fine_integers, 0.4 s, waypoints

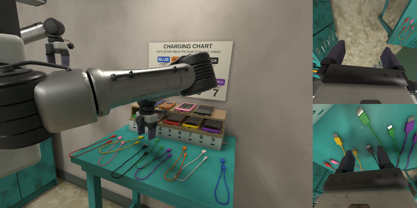R 527 -109 54, 0 0 -100, -16 -99 0, 59. L 400 366 358, 0 1 -100, 16 -99 -1, 94. Base. Camera -54 -552 383, 80 54 -24, 56 -82 3
52704,-10906,5409,31290,-2469,26,5920,40002,36562,35772,-31257,-2498,19,9400,0,0,0

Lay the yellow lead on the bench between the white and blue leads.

52057,-5022,4283,31255,-2878,26,5920,39966,36533,35783,-31265,-2500,14,9400,-35,-17,-2
